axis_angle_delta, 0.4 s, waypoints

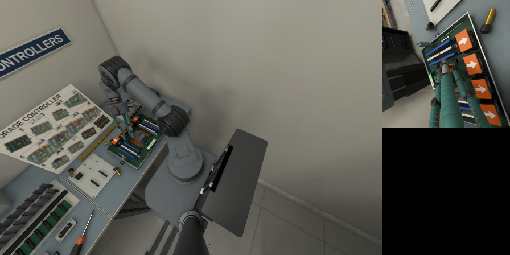R 470 -11 64, -49 46 -74, 87 35 -35, 40. Base. Camera -26 110 752, 25 -44 -86, -87 -49 0

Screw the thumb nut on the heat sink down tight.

position: -0.8 0.5 0.1; rotation: -0.69 -0.73 0.02 25.9
base: 0.0 0.0 0.0
